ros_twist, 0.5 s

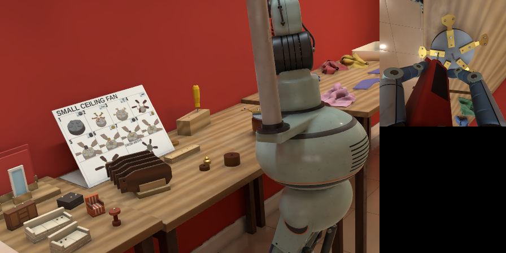R 244 -345 266, 1 -5 -100, 93 -36 3, 30, tips 0 -40 145, 10 11 144, -9 10 142. Base. Camera -743 1194 617, 68 -68 -29, -73 -68 -11

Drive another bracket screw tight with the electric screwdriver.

twist: {linear: {x: 0.070, y: 0.108, z: -0.004}, angular: {x: 0.01, y: 0.02, z: 0.17}}
gripper: {position: 0.015}
thumb: {thumb_x: 0.000, thumb_y: 0.000, thumb_z: 0.000}
index: {index_x: 0.000, index_y: 0.000, index_z: 0.000}
middle: {middle_x: 0.000, middle_y: 0.000, middle_z: 0.000}
cmd_vel: {linear: {x: 0.000, y: 0.000}, angular: {z: 0.000}}
